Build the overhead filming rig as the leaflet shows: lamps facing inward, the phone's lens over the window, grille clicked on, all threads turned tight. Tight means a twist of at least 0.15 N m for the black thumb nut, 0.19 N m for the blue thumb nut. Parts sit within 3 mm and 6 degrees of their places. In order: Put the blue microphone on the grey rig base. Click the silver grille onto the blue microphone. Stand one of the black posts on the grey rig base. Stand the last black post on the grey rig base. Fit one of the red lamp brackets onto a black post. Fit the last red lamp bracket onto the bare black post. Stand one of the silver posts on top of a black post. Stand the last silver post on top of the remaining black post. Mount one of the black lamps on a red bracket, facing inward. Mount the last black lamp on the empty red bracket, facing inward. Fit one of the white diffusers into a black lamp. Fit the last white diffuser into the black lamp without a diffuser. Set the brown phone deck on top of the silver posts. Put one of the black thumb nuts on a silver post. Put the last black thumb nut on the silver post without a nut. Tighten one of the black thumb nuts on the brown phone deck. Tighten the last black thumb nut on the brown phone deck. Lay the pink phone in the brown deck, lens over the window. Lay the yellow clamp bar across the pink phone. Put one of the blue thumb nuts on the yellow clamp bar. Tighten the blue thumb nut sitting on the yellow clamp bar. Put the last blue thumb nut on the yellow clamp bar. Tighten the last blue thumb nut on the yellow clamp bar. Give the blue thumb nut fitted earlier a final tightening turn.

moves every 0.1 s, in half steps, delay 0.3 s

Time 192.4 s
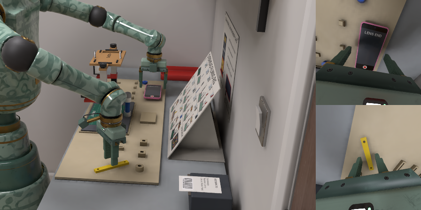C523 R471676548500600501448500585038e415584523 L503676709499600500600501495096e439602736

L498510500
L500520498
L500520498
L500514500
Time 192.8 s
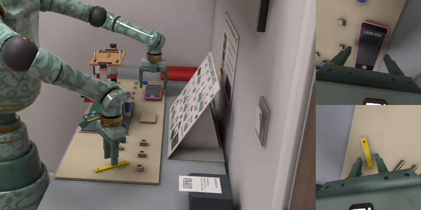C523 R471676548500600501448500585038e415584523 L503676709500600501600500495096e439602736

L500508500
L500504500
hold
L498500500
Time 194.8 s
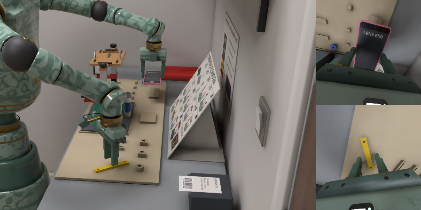C523 R471676548500600501448500585038e415584522 L502657696500600500600500495074e442594736

L477402441
L475404443
L473404443
L467404442
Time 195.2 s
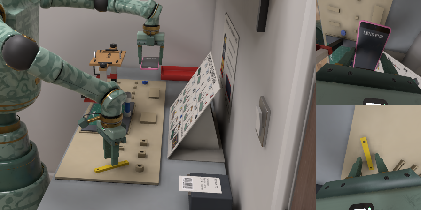C523 R471676548500600501448500585038e415583523 L498637683501600500600499495074e445583733

L461408440500500498500
L451420436
L440434431
L428462430
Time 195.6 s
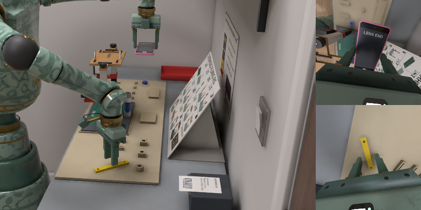C523 R471676548500600501448500585038e415583523 L493617672501600501600499495074e447570727

L416488430
L409506435498502500500
L407514441
L422530456
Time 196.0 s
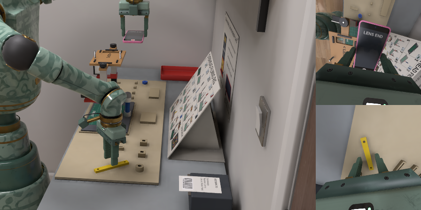C523 R471676548500600501448500585038e415583523 L481604658502600501600498495074e447559721

L442544471
L469548488
L490540497
L498522500
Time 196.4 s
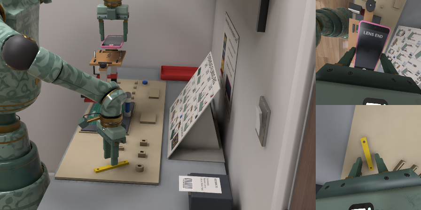C523 R471676548500600501448500585038e415583523 L463607646503600500600497494074e448557717

hold
L498498500
hold
hold
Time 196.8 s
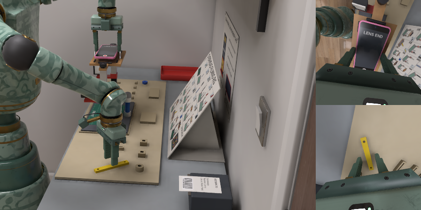C523 R471676548500600501448500585038e415583523 L459616644502600500600498494074e449562716

hold
L500502500495498510500
L500508500489498521500
L500512502
L500510502496500506500
L496504502
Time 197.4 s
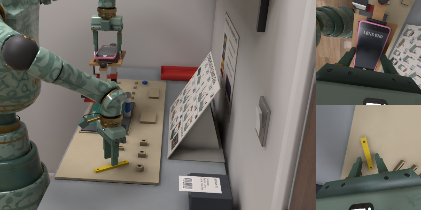C523 R471676548500600501448500585038e415583523 L459616644499600499600501495074e449563716

R498498500 L496502506500500500500
L498504506504500500500
L500506502508500500500
L504504500
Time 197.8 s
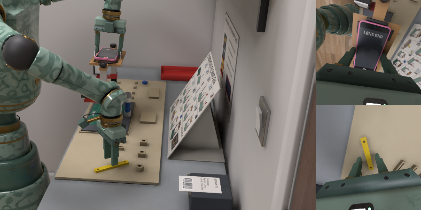C523 R471676548500600501448500585038e415583523 L459618644492600495600508495074e449566718

L506502500502500498500
L504506502499498490500
L502510500499500480500
L502512500499500482500
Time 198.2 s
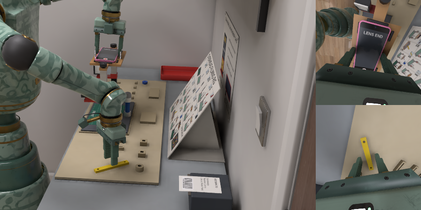C523 R471676548500600501448500585038e415583523 L459619644493600499600507495074e449565716

hold
hold
L502506500
L502498500
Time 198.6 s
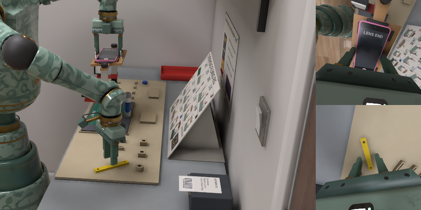C523 R471676548500600501448500585038e415583523 L460619644502600499600498495074e449565717

L504494500500500492500
L506490500499500486500
hold
hold
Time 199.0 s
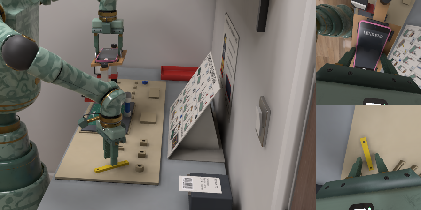C523 R471676548500600501448500585038e415583523 L460619644502600499600498495074e449564717

hold
hold
hold
hold
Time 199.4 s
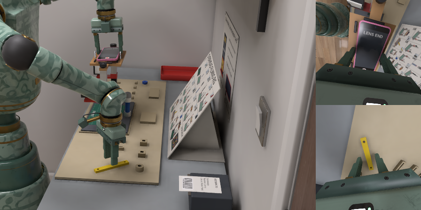C523 R471676548500600501448500585038e415583523 L461618644509600498600491495074e449563718

L498498502
hold
hold
L498498500
hold
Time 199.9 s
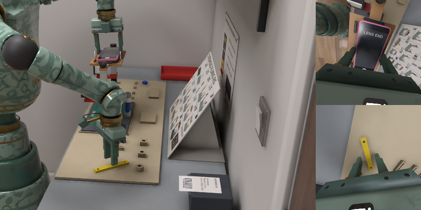C523 R471676548500600501448500585038e415583523 L461618644508600498600491495074e449563718

L496498500
L490494499497502510500
L484490497495504522500
L488496497495502518500
L496506498
L498506504500500500500
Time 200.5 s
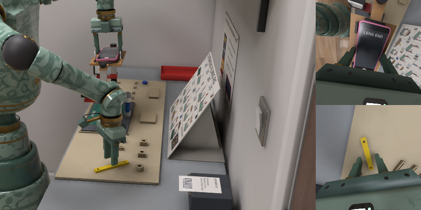C523 R471676548500600501448500585038e415583523 L460618644506600497600494495074e449563718

L498502508
L500502506506500500500
L500504502508500500500
L504502500506500500500
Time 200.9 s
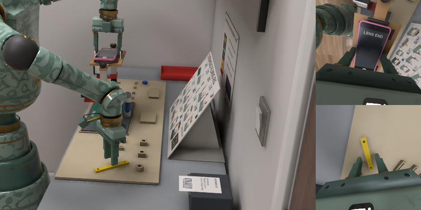C523 R471676548500600501448500585038e415583523 L458618644498600495600502494074e449565718

L506500500502500498500
L504504500499500488500e500506502
L500508500499500478500
L498508500501500484500
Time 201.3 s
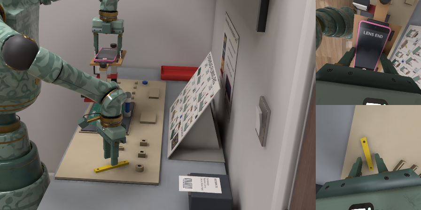C523 R471676548500600501448500585038e415583523 L459619645498600499600502494074e449564717

L500510500
hold
L502512502
hold
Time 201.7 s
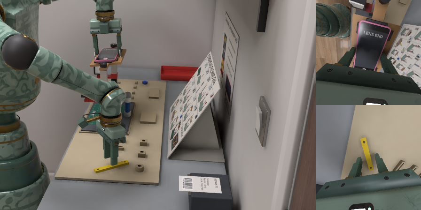C523 R471676548500600501448500585038e415583523 L459619644508600499600492494074e449564718

hold
L500506500500500502500
L500502500500498506500
L500498500501498514500
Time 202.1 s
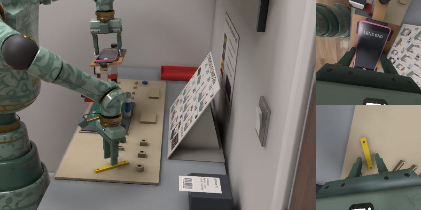C523 R471676548500600501448500585038e415583523 L459619644508600499600492494074e449564717

L502498500501500520500
L502498500501500518500
L502498500501500514500
L500498500501500510500
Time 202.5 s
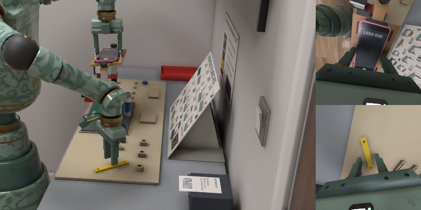C523 R471676548500600501448500585038e415583523 L460619644502600499600498495074e449564717

L500500500500500506500
hold
hold
hold
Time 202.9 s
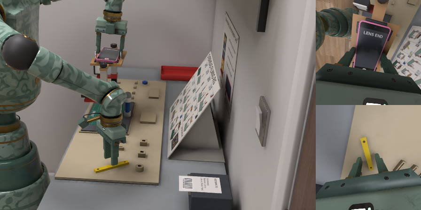C523 R471676548500600501448500585038e415583523 L460619644491600500599509495074e449565715

L500502500500500496500
L500502500500500492500
L498502500499500490500
L498502500500500492500
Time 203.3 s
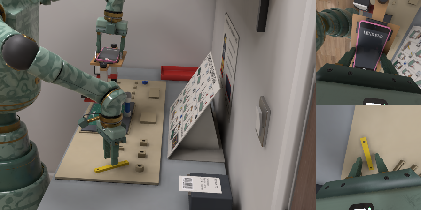C523 R471676548500600501448500585038e415583523 L460619644490600500599510495074e449565715

L498502500500500494500
L498504500500500494500
hold
hold
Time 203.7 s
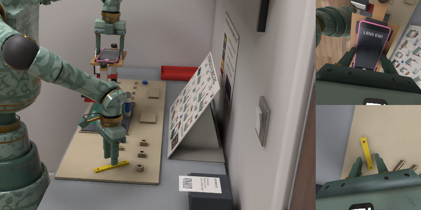C523 R471676548500600501448500585038e415583523 L460620644497600499600503495074e449565716

L500502502
hold
hold
hold
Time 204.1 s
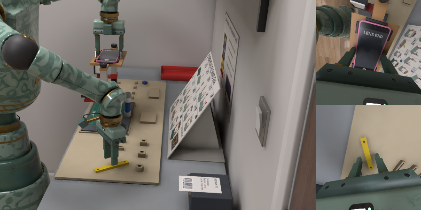C523 R471676548500600501448500585038e415583523 L460620644500600499600500495074e449565716

R502512500
R504526502 L498504500500500500511
R504526502
R502516502 L500502500
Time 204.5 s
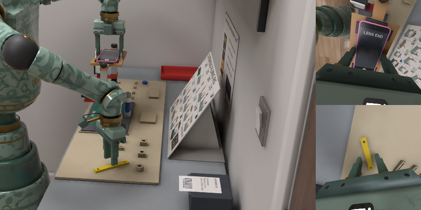C523 R471676548500600501448500585038e415583523 L460620644500600499600500495074e449565717

R500506500 L500492500
R498502500500500500462 L498480500
L498464500
L500450504500500500463
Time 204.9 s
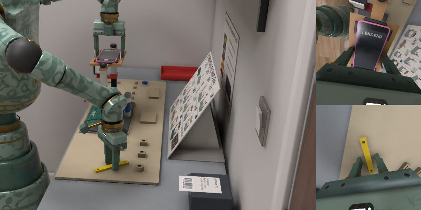C523 R472681549500600501448499585038e417585525 L461620644500600499600500495085e449565716

R500500500 L501444518496500500500
R500498500 L504448538490498501500
R500490500 L507466566484496501500e480514587
R498476504 L508488586478494501500e471536608
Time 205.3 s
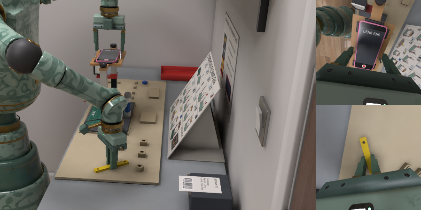C523 R472681548500600501448499585015e417586525 L460614644500600499600500495076e448561717

R497454518500502500500 L509506596476494501500
R496436532500506500500 L509512596476494501500
R492422548500510500500 L509518594478494501500
R491412559500512500500 L509526592478496501500
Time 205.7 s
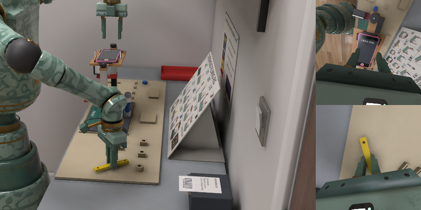C523 R472679549500600501448499585015e416585524 L462606657500599488600500497048e444562733

R491408563500512500500 L508538586480496501500
R491410565500512502500e513448511 L506552576482496501500
R491410565500512502500e515442517 L505566554486496501500
R491410565500512502500 L504578534492498500500
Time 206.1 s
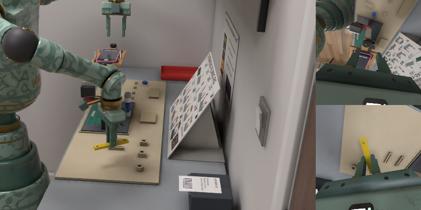C523 R470664558501600501453500588015e415576523 L464610677500595470600500501048e431573756

R491408567500512500500 L501590516
R489410567500512500500 L498600506
R491410569500514502500 L500604502
R491410569500514502500 L498606500
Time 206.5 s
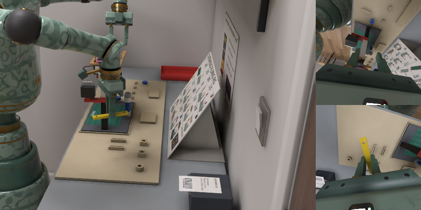C523 R469644572501600500461500592015e418565525 L466623689500592460600501504048e420583766

R492410571500514500500 L498606500
R490412571500514500500 L498604500
R490418573500514500500 L498602500498498498500
R490430577502514500500 L498598500
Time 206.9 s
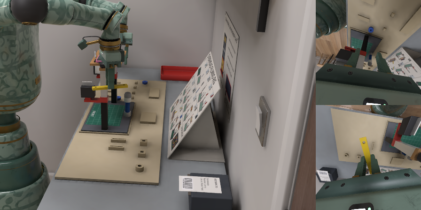C523 R467625586501600500470500596015e421553532 L465646690500592460600502503048e417592766

R488456589502516500500 L500578500
R487480603500518500500 L500554500
R487494609500520500500 L500528500
R485500609502520500500
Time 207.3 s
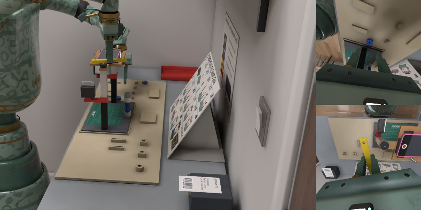C523 R465608601501600500481500598015e423540543 L465668690500591459600501504048e416602764

R485506601502520498500
R487512591502518498500
R491518569502514498500
R496522542502508500500e508502540 L500500500
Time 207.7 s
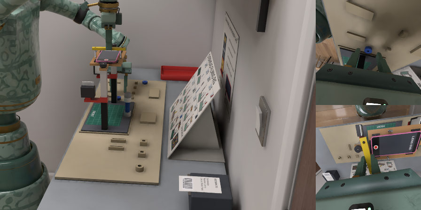C523 R462606624501600499495501600015e429534561 L465675690501591459600501504048e416605762

R499514516
R498504502
hold
hold
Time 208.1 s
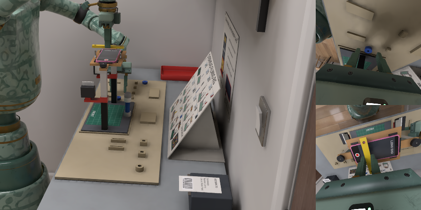C523 R460610639501600499505501600015e432533575 L465675690501591459600501504048e416605762

hold
hold
hold
L500498498
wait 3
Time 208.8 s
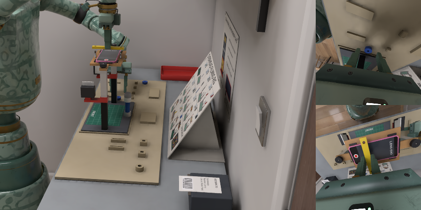C523 R460610639501600500505500600015e432533576 L465675690501591459600501504048e416605762

R498506500
R496512500500500502500
R498512500 L500500500
R500508500
R498506500
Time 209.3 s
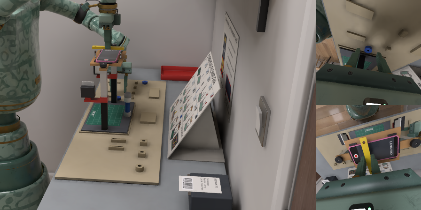C523 R460611639501600500505500600015e432534576 L465675690501591459600501504048e416605762

R498506500
R498508500
R500508500
hold
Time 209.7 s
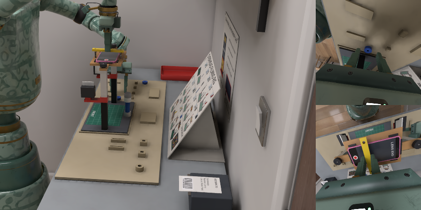C523 R460613639500600500505500600015e433535576 L465675690501591459600501504048e416605762

hold
hold
R498510500 L499518490
R500518500 L499536482502502500500
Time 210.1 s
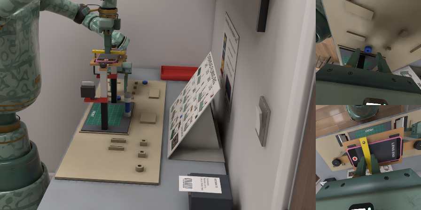C523 R460615639500600500506500600015e433536576 L465675690501591459600501504048e416605762

R500518500 L499532484
R500510498 L500516492500500500500
R498504500 L500508496
R498504500500500500521 L500504498500500500460
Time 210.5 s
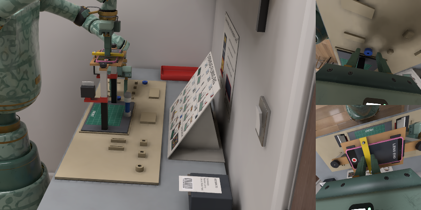C523 R460617639500600500506500600015e434537576 L465680687500592460600501503048e417608760

L500500498500500500460
L500500500500500500461
hold
R498498498
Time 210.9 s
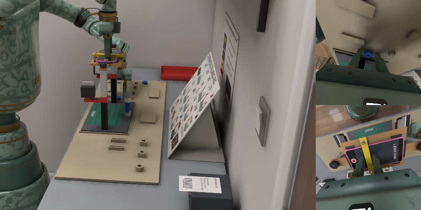C523 R460618639501600500506500600035e434537576 L465682687500592460600501504025e417609759

R498492498
R500482500 L498498500
R500476500 L498488500
R498472496500500500514 L500472500
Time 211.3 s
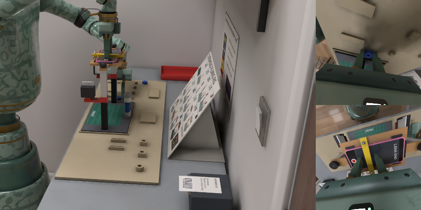C523 R460618639500600500506500600036e434537576 L465682687500592460600501503024e417609759

R493462478 L500446500
R490454456500498500500 L500424498
R484462429 L500408498
R479478405500496502500 L498400498
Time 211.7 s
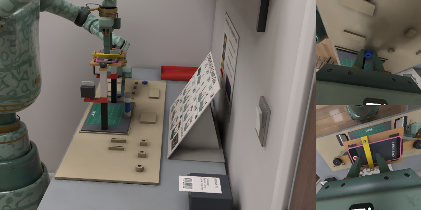C523 R460613638500600500506500600050e433535575 L465678687500592460600501504024e417608760

R477490393500494502500 L500394500
R476496391 L500392498e509446514
R477500393500496500500 L500394498
R477506393498496500500 L498394498
